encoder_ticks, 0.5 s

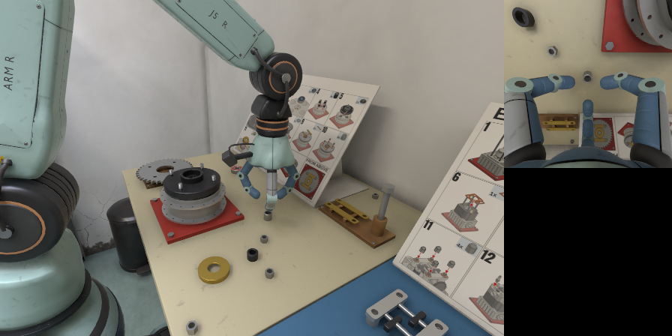R joints 13 -1 118 4 52 -73, 355 -78 45, -1 0 -100, 53 85 0, 41, tips 0 -30 135, 24 14 134, -24 14 134. Torso joints 126. Base. Camera 66 -462 345, 49 76 -42, 84 -54 1
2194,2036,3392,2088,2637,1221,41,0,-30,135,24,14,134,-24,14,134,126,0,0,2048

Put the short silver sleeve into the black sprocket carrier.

2192,2065,3416,2091,2584,1219,26,0,-26,132,12,7,128,-12,7,128,126,0,0,2048
